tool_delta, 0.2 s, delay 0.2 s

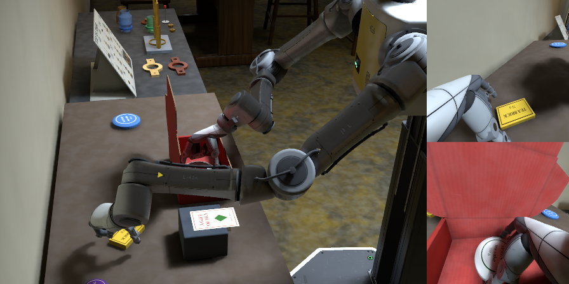R -38 912 1369, -12 91 -39, -94 1 33, 64, tips 10 -4 134, 16 105 136, 7 48 68, -11 47 60. L -229 900 1063, 15 92 36, 92 0 -39, 59, tips 10 0 134, 16 -103 136, 7 -47 80, -11 -43 72. Base. Camera 948, 0 51 86, 100 -1 0

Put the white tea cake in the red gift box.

R495500512500500500485t499518501i501484502m500500500r500500500 L500500500500500500499t500500500i500501500m500500500r500500500 B500500500
